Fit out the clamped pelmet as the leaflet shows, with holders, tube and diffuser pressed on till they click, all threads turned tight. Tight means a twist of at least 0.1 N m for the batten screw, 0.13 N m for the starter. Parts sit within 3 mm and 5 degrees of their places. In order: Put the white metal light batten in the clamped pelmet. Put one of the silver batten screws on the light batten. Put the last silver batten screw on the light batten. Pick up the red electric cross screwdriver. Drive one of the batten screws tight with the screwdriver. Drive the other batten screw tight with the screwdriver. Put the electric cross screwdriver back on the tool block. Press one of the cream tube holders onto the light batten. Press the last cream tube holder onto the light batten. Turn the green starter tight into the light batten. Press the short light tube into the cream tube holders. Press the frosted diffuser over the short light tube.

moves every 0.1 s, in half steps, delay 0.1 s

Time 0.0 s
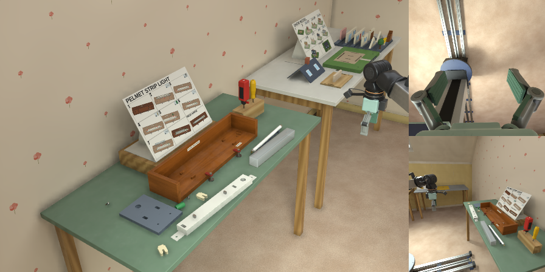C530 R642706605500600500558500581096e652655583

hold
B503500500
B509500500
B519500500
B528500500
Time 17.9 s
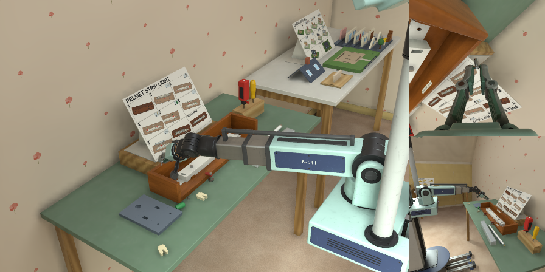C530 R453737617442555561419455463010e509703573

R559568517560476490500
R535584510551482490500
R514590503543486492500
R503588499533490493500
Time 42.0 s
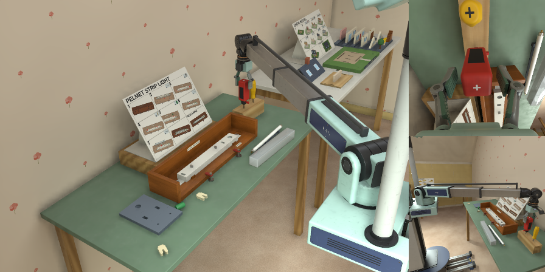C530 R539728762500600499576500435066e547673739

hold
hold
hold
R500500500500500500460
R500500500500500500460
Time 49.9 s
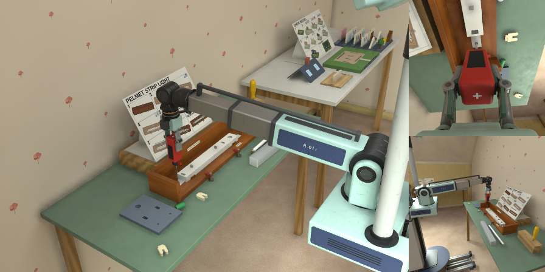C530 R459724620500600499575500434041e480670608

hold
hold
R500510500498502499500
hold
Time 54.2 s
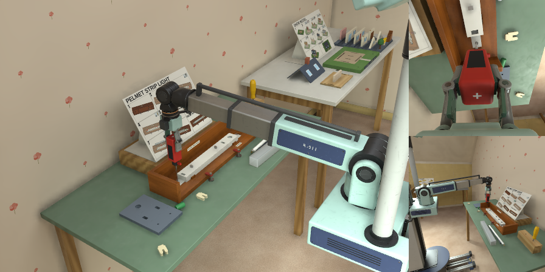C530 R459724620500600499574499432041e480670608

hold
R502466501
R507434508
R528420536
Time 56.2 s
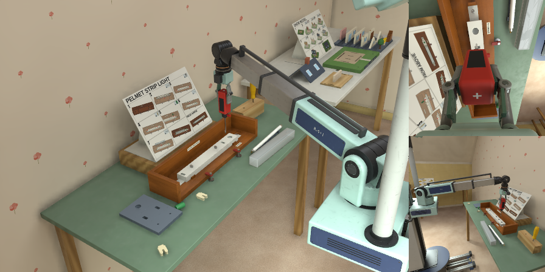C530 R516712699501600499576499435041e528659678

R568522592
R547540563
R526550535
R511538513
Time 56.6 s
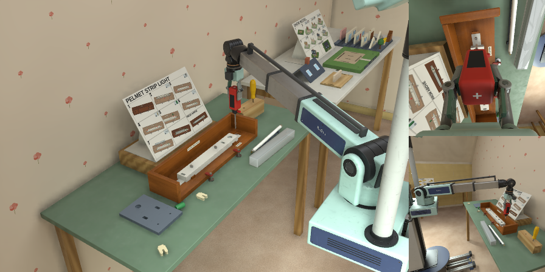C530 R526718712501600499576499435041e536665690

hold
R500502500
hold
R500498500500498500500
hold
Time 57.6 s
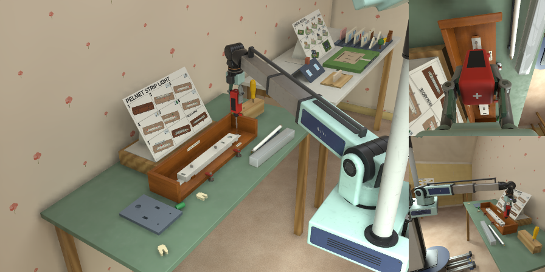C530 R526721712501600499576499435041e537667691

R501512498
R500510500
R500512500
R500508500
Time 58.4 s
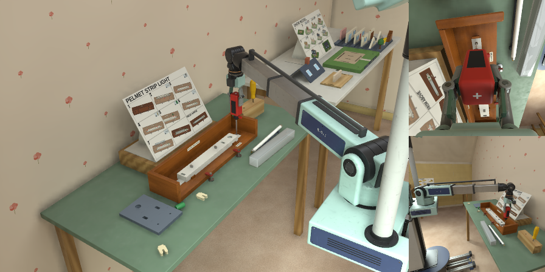C530 R526724712500600499576500435041e537670690

hold
hold
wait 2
R501500498
R501506498500502500500
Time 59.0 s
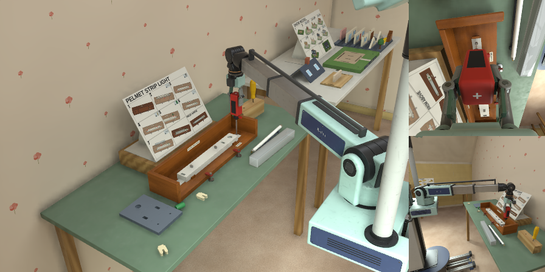C530 R526724712500600499576499435041e537670690

R501512498
R500516500
hold
R499514502498502499500
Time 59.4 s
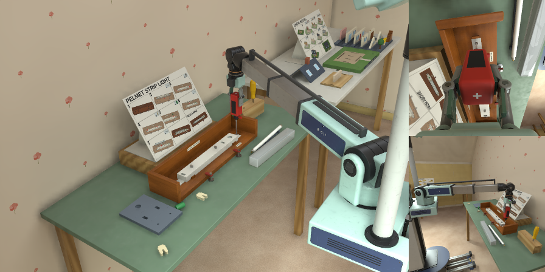C530 R526724712500600500576500435041e537670690

hold
hold
R500512500498502499500
hold
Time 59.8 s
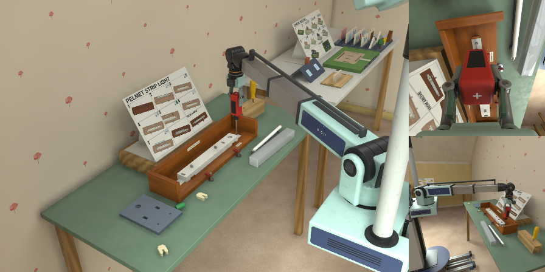C530 R526724712500600500575500434041e537670690

R500512500
R500512500498502499500
hold
R500512500498502499500
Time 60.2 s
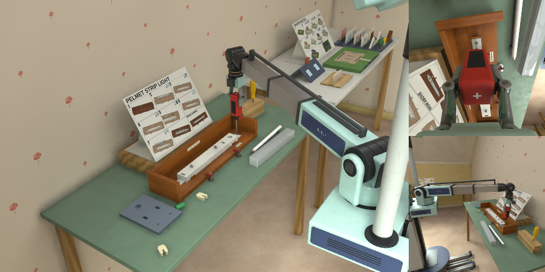C530 R526724712500600500575500433041e537670690

hold
R500512500
R500512500498502499500
hold
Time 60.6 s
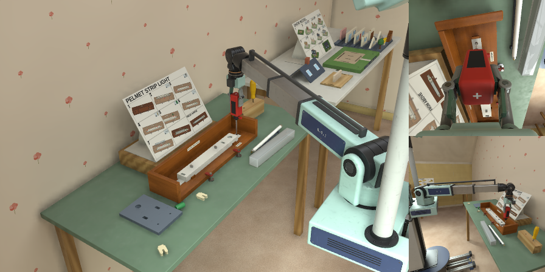C530 R526725712500600499574500433041e537670690

R500514500
R500512500498502499500
hold
R500512500
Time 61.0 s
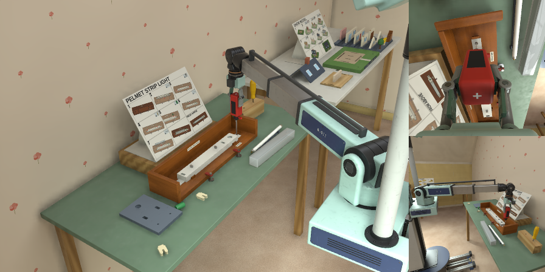C530 R526725712500600499573500432041e537671690

R500514500498502499500
hold
R500512500498502499500
hold
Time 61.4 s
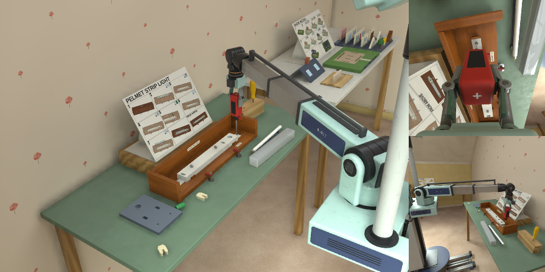C530 R526725712500600500573500432041e537671690

R500512500498502499500
hold
R500514500498502499500
hold
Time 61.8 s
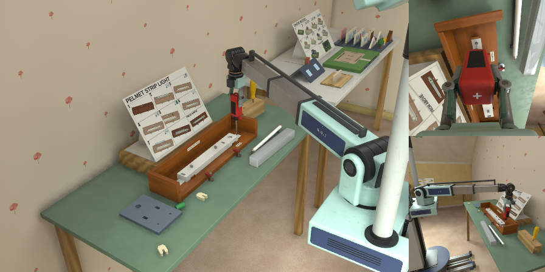C530 R526725712500600500572500431041e537671690

R500512500498502499500
hold
R500512500
R500514500498502499500
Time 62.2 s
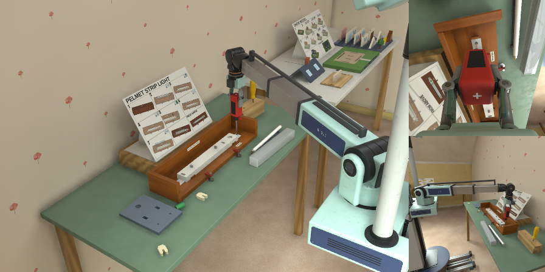C530 R526725712500600500572500431041e537671690

hold
R499500502500500500500
hold
hold
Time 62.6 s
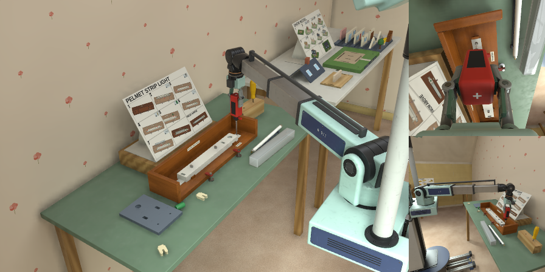C530 R526725712500600500573500432041e537671690

hold
hold
hold
R500500500500500500500
R500500500500496500500
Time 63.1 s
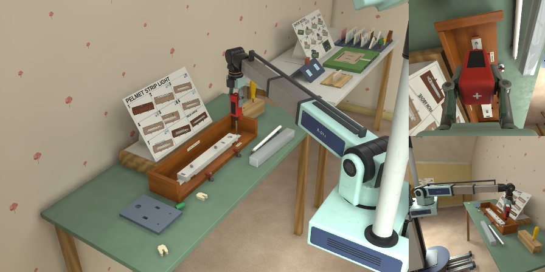C530 R526725712500600499574500432041e537671690

hold
R500498500
R500496500
R500494500
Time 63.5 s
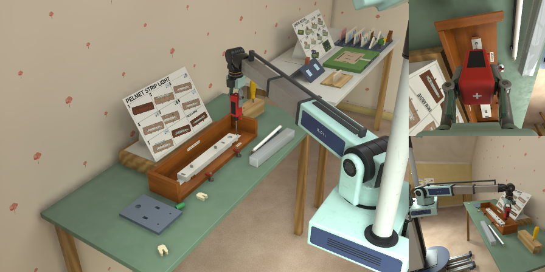C530 R526725712500600499575499433041e537671690

R500490500
R500488500
hold
hold
hold
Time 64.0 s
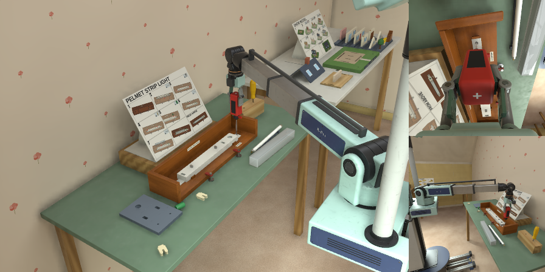C530 R526724712500600499575500433041e537670690

hold
hold
R500466500
R503432504
R508402523
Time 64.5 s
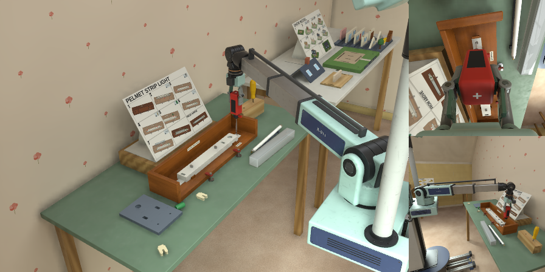C530 R526719712500600499575500433041e537665691

R513398551500498500500
R520414587
R527436611
R532458628
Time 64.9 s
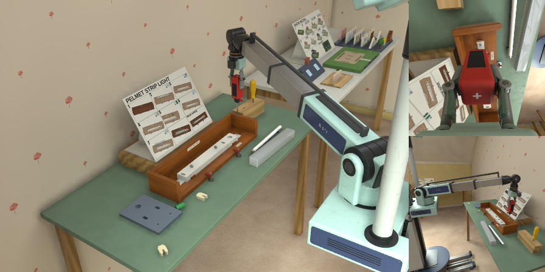C530 R529703725500600499575500434041e539651704

R534474633500498500500
R534484636
R535494631
R531514618
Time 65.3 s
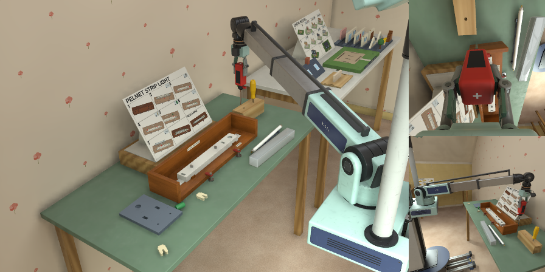C530 R535700750500600499576499435041e544648727

R525536596
R515554559
R506558526
R502542505
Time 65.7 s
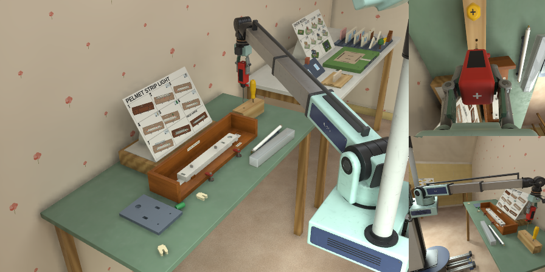C530 R539709763500600499576499435041e547655740

hold
hold
R501496498500498500500
hold
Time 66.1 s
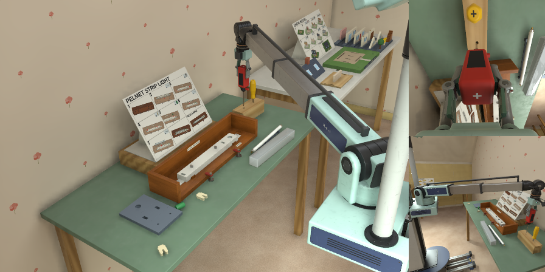C530 R539711763500600499576500435041e547658740

hold
R503502499
R503506499
R503514499
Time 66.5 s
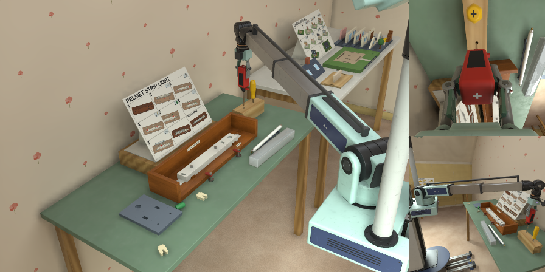C530 R539712763500600499576499436041e547658740

R501520498
R501532498
R500544500
R500550500
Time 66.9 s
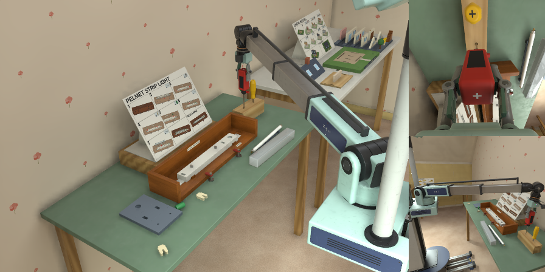C530 R539718763500600499576499436041e547663740

R500550500
R500546500
R500540500
R500532500
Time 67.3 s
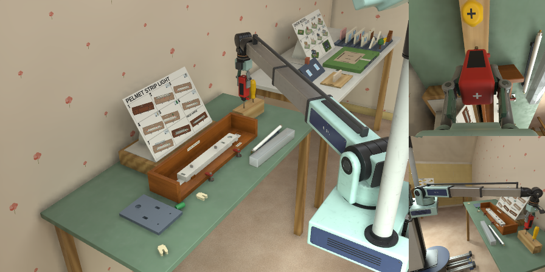C530 R539727763500600499576499436041e547672740

R500522500
hold
R500504500
hold
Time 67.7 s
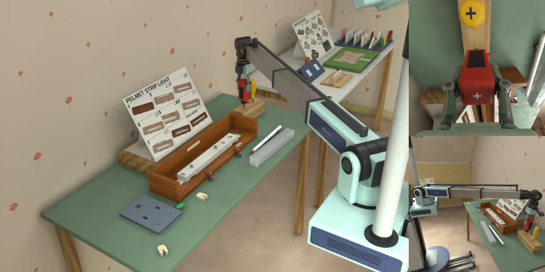C530 R539730763500600499576499436041e547674740

hold
R501500498499500497525
hold
hold
hold
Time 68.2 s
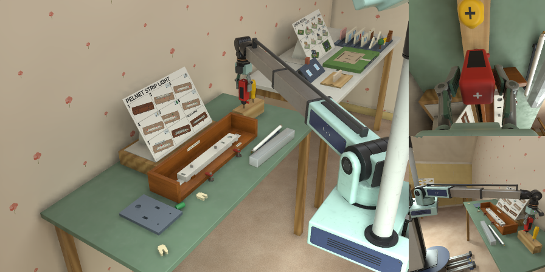C530 R539730763501600499576498436066e546674740

hold
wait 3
R500472500
R500442500501496503500
R498414492503492504500
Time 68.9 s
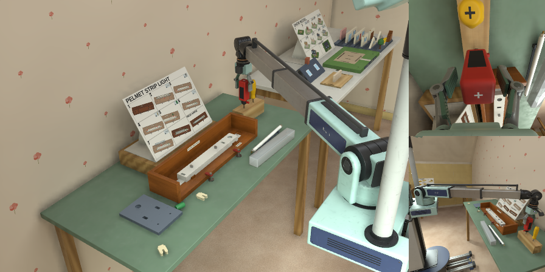C530 R539727763501600499576498436066e547671740

R494404478503488504500
R482416442504482505500
R472436407504478505500
R463470377506474506500
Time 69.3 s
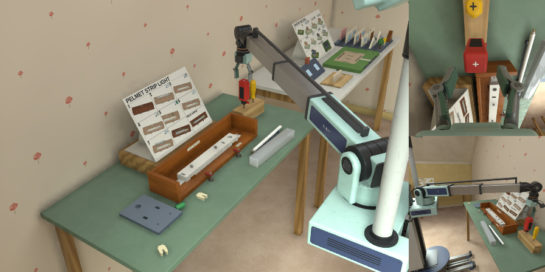C530 R537712756498600501582502442066e546657730

R458494365508472507500
R459512360507470508500
R458518358507468508500
R458520358510466508500
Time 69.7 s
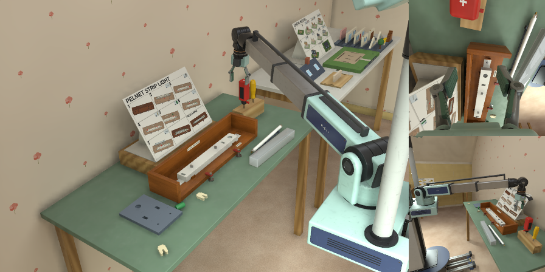C530 R530710732493600504590508458066e543658703

R458520358510464508478
R457520359510462506500
R457520359512460507500
R457520359512460507500
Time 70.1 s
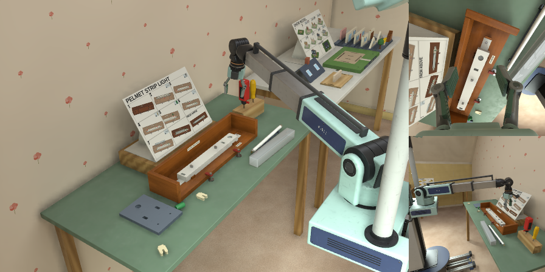C530 R522714706488599509597514481047e540662676

R458518358514460508500
R458518358515460506500
R458520358515460506500
R458520358516460504500
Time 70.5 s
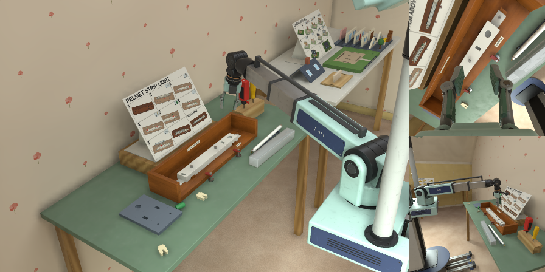C530 R514717680481597514598518507044e538666648

R457520359516460504500
R457518359519460503500
R457518359519460503500
R460518359519462503500
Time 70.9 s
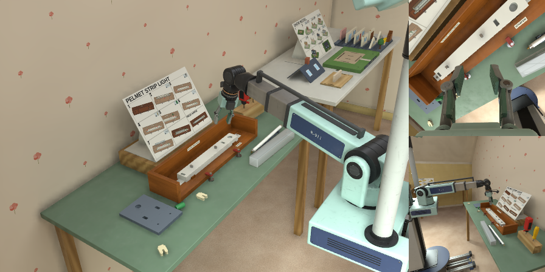C530 R507721655475595519593518533044e537671622

R458520358517464503500
R458520358517466503500
R457520359517466503500
R459526360517468503500
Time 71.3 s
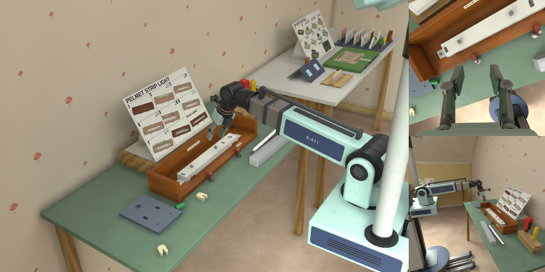C530 R499725629469592524582514555044e535676596

R462534367516470500500
R465552382516472500500
R469570403513476501500
R478584433511480501500
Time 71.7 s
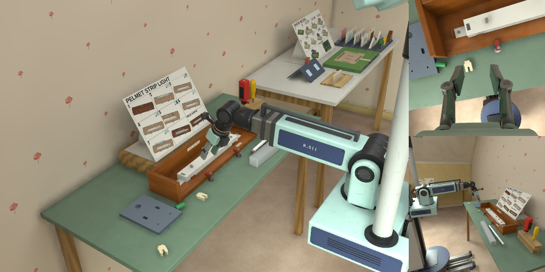C530 R492732606464589528571507570044e534684576

R485592457509482500500
R493592480509486500500
R495588493507488499500
R498578499505490498500
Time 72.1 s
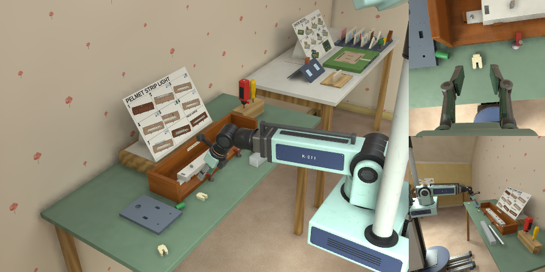C530 R489748598461587529563502578044e534698570

R499566502504492500500
R500542500
hold
R500504500
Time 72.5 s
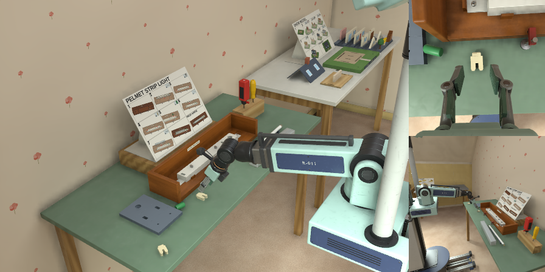C530 R489759598459586530560500580044e534706570

hold
hold
R495528504499498497500
R488554509
R484566512
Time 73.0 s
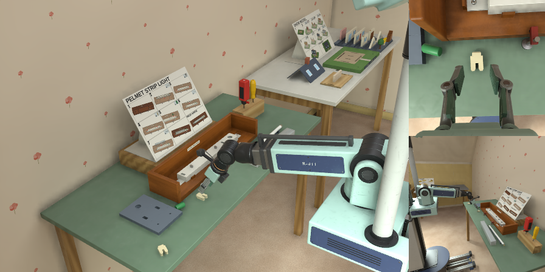C530 R489762599460587529559500581044e533709571

R486556508
R493534505
hold
hold
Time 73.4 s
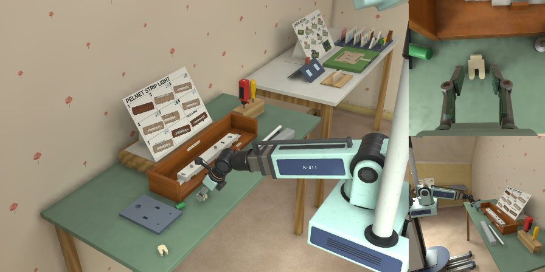C530 R486771600460587529559500581044e531715573

R500500500
hold
R500500500500500500460
R500500500500500500460
R500500500500500500460
R500500500500500500460
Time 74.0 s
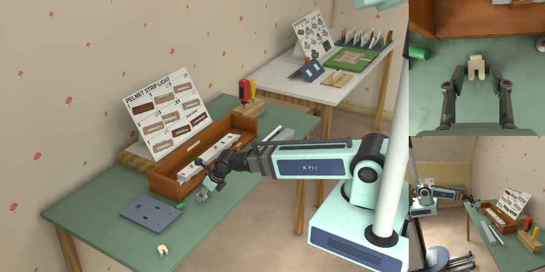C530 R486771600460587529559500581031e531715573

hold
hold
hold
hold
R502468505505496496500
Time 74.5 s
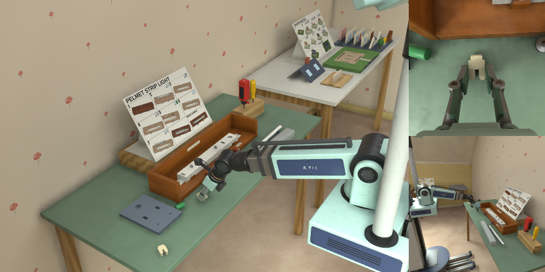C530 R486771600460587529559500581027e531715573

R505440519511492488500
R513428555522480473500
R522436592531470460500
R526452618538462448500
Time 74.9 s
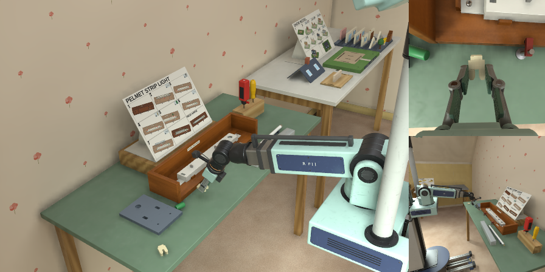C530 R488760609468588535548483586027e528706577

R529466621540458440500
R528476618537456434500
R526480613534456430500
R527480609529458427500
